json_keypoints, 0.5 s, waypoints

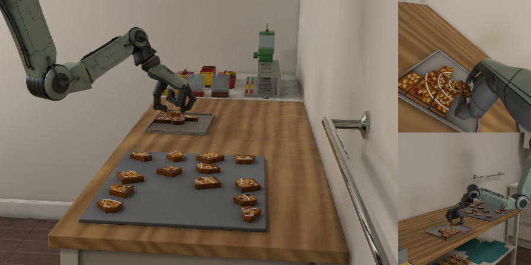R 548 295 46, 0 -1 -100, 96 -27 0, 25, tips 22 26 129, 22 86 131, 8 54 76, -14 52 67. Base. Camera 331 -1643 513, 15 95 -26, 99 -15 1
{"arm": {"points": [548.5, 295.9, 166.4, 526.5, 301.3, 46.4, 570.0, 289.2, 46.4], "thumb": [22.0, 25.7, 128.9], "index": [22.2, 86.5, 130.8], "middle": [7.9, 53.5, 76.1], "ring": [-13.7, 52.0, 67.1]}, "base": [0.0, 0.0, 0.000]}

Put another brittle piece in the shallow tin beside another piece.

{"arm": {"points": [578.5, 383.5, 166.6, 566.1, 392.0, 46.6, 590.6, 374.8, 46.6], "thumb": [21.8, 31.6, 126.9], "index": [23.3, 80.0, 128.6], "middle": [7.9, 53.6, 76.0], "ring": [-13.7, 52.1, 67.1]}, "base": [-0.1, 0.0, 0.000]}
